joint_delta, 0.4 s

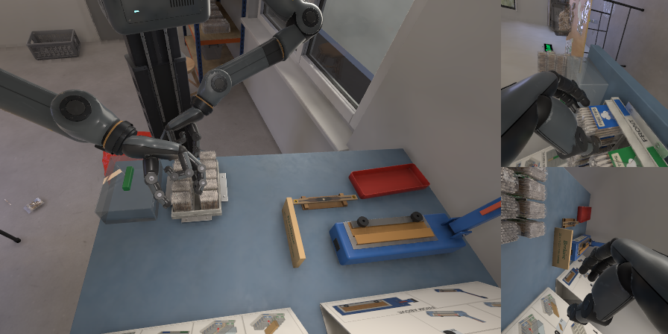R joints 37 79 -67 116 2 -7 4, 594 -172 194, 82 -1 -57, 2 100 1, 49, tips 17 14 124, 27 80 125, 6 79 125, -13 40 66. L joints 47 44 -91 119 11 -26 -12, 395 -103 74, 58 -28 -76, 43 90 -1, 49, tips 17 -15 123, 27 -81 125, 6 -81 124, -13 -42 57. Torso joints 774. Camera 869 -224 617, -49 39 -78, 53 84 8

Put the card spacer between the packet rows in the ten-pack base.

R825439265496783396518483t500508500i499490499m500492499r500501499 L538560503578533482506502t500502500i500500500m500500500r500501505
